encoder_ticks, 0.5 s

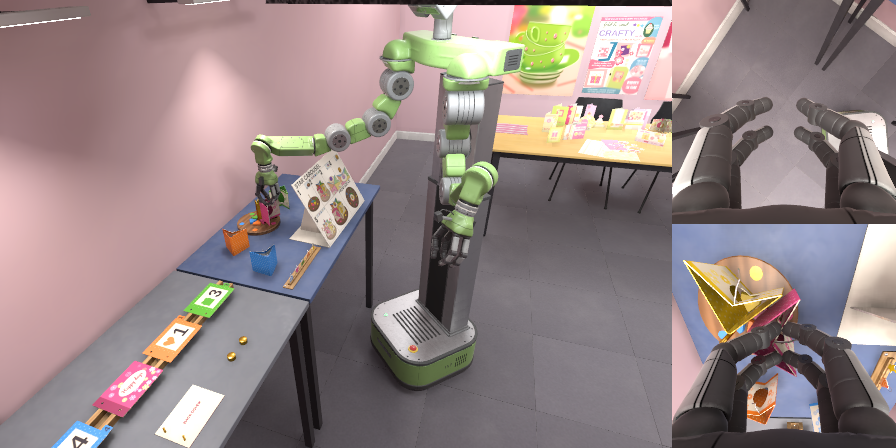R joints 13 29 33 34 141 117 -8, 626 -328 130, 2 -1 -100, -72 70 -2, 0, tips 19 -9 146, 18 6 146, -18 5 145, -18 -10 145. L joints 62 -27 53 104 139 152 147, 319 463 234, 41 4 -91, -13 -99 -11, 25, tips 18 21 147, 18 -20 146, -18 -20 146, -18 20 146. Torso joints 832. Base. Camera 967 1203 952, -33 -78 -53, -91 42 -4
2200,2378,2424,2439,3649,3375,1955,0,19,-9,146,18,6,146,-18,5,145,-18,-10,145,2756,1743,2651,3232,3626,3776,3724,25,18,21,147,18,-20,146,-18,-20,146,-18,20,146,832,0,0,2048

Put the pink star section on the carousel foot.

2208,2430,2361,2414,3678,3315,1979,0,19,-5,144,18,-1,143,-18,0,143,-18,-5,143,2756,1743,2651,3232,3626,3776,3724,25,18,21,147,18,-20,147,-18,-20,147,-18,20,147,832,0,0,2048
